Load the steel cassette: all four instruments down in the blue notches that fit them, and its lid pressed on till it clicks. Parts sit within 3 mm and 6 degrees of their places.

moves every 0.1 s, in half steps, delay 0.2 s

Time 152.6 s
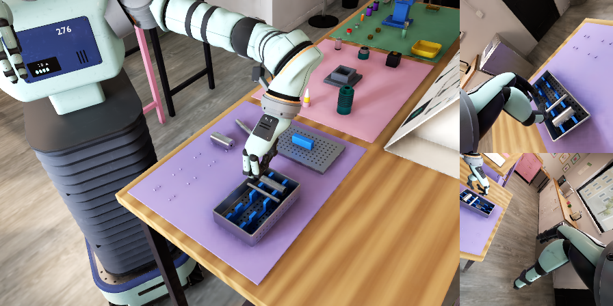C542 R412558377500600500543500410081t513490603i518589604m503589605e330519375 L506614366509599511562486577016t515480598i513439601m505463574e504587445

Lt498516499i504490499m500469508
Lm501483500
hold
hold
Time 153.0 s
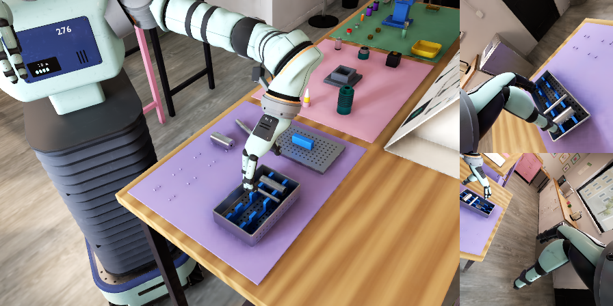C542 R412558377500600500543500410081t513490603i518589604m503589605e330519375 L506614366509599511562485577079t514508604i516413605m502419606e504587445

hold
L490498518t500494501i501502500m500502500
L481498538499500502500t500488501i501507500m500508500
L471498560495500504500t500485501i500511500m500512500
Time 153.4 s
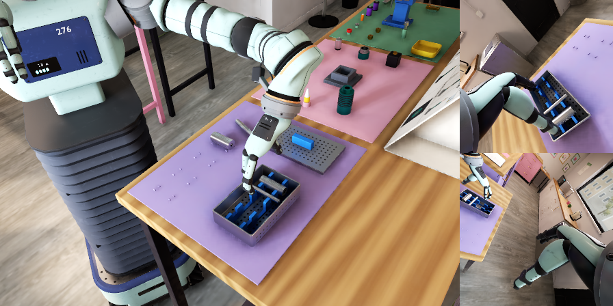C542 R412558377500600500543500410081t513490603i518589604m503589605e330519375 L505614366509599511562486577081t513510603i517413605m503411605e504587445

L462500581494502505500t500488500m500512500e526526578
L457502592496502507500t500489500i500509500m500512500
L455504595496502507500t500494500i500511500m500512500
L452502596496502507500t500493500i500505500m500507500
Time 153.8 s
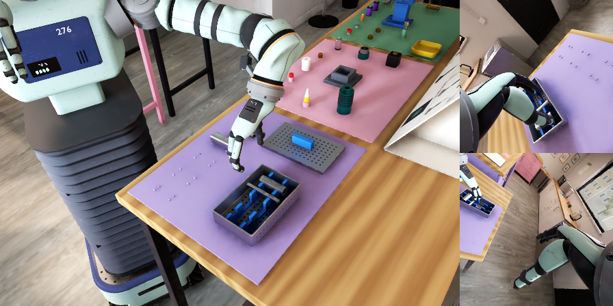C542 R412558377500600500543500410081t513490603i518589604m503589605e330520375 L499614380507599507563490577058t513495605i517425605m503423605e509591459

L452502596496502509500i500504500m500505500
L455506591496502509500t500498500m500501500e500502592
L461512582496502507500t500495499i500505499m500502499e493506585
L471526560t500501500i500501500m500501500
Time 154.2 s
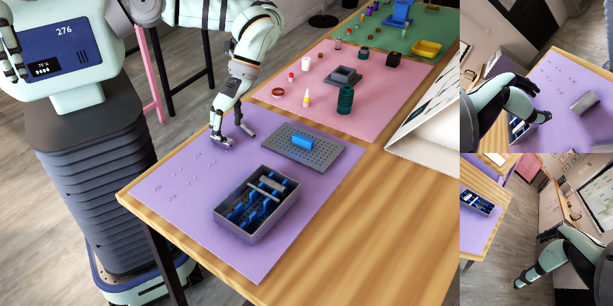C542 R412558377500600500543500410081t513490603i518589604m503589605e330520375 L489615401503600502564497577042t513487605i518432606m503433605e512592482

L480536537501502503500t500496500i500503500m500503500
L488532518t500501500i500500501m500501500
L496520507i500501500
L497508501502500501500i500499500
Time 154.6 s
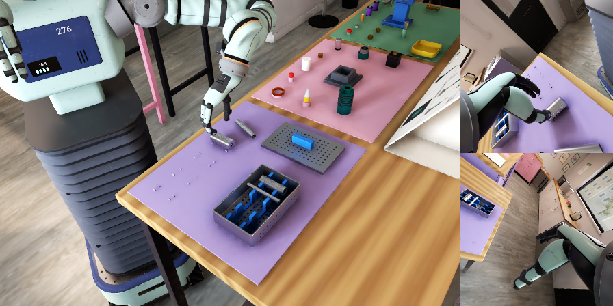C542 R412558377500600500543500410081t513490603i518589604m503589605e330520375 L483622412501600500565500576037t513485604i518435605m504435605e510594497

L497502501
hold
hold
hold
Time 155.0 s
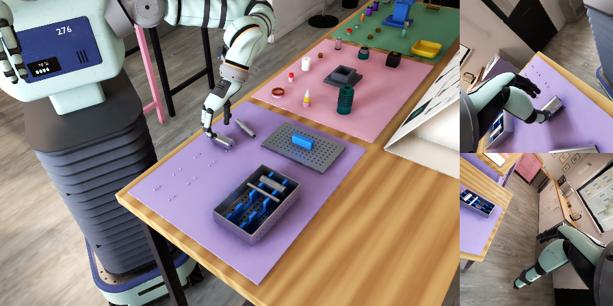C542 R412558377500600500543500410081t513490603i518589604m503589605e330520375 L483624412500600500565500576039t513486604i518435606m504435605e510596498

hold
L499512502
L502528501500498500500
L502532501
L499530502
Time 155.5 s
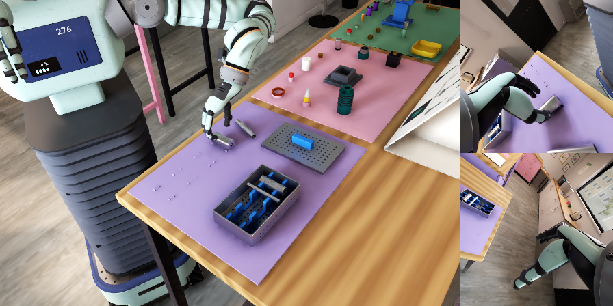C542 R412558377500600500543500410081t513490603i518589604m503589605e330520375 L483627412500600501565499576039t513486604i518435606m504435605e509597498

L496522502
L497512501
L497504501
hold
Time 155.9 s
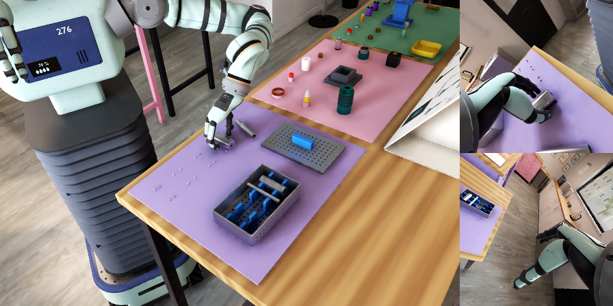C542 R412558377500600500543500410081t513490603i518589604m503589605e330520375 L484633412500600501564500577039t513486604i518435606m504435605e508601499

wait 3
L497498501t500495500i500506500m500505500
Lt500489500i500512500m500511500
L499498502t500489500i500513499m500512500
Lt500490500i500507499m500507500
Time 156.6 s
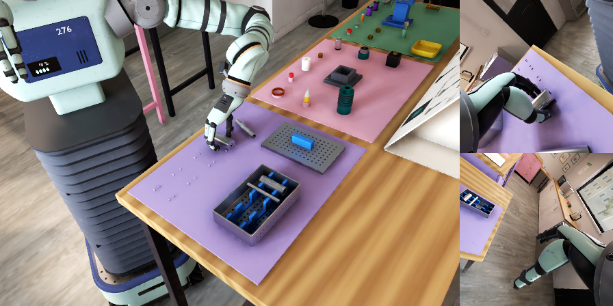C542 R412558377500600500543500410081t513490603i518589604m503589605e330520375 L484634412500600501564500577034t513484604i518437606m504437605e508602499

Lt500501500i500502500m500500499
Lt500495498i500505499m500501499
Lt501488496i500509497m500503498
Lt501484495i500511496m500505498
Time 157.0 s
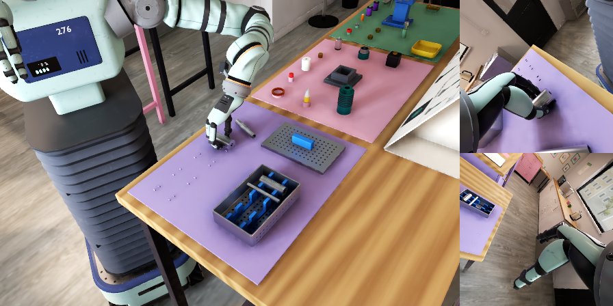C542 R412558377500600500543500410081t513490603i518589604m503589605e330520375 L484634412500600500564500577022t513479605i518444606m503444605e508602499

hold
Lt501485496i499511497m500505499
hold
hold
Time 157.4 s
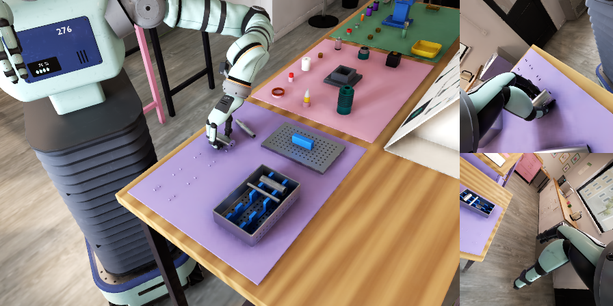C542 R412558377500600500543500410081t513490603i518589604m503589605e330520375 L484634412500600501564500577019t513477604i518446605m503445604e508602499

L497488501
L497482501
L496478502
L496472502e503494495
